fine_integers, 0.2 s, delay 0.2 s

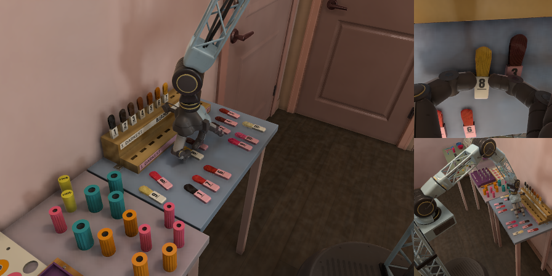R 753 -76 809, -3 -8 -100, -42 -90 8, 15, tips 0 -21 157, 30 121 161, 0 17 160, -30 122 159. Camera 582 703 1464, 13 -79 -60, -98 -19 5
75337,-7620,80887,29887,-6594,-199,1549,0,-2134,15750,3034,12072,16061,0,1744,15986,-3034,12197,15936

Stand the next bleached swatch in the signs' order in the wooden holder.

75341,-7696,81894,29739,-6455,439,6,0,-1644,15568,3034,11149,16785,0,901,15620,-3034,10924,16914
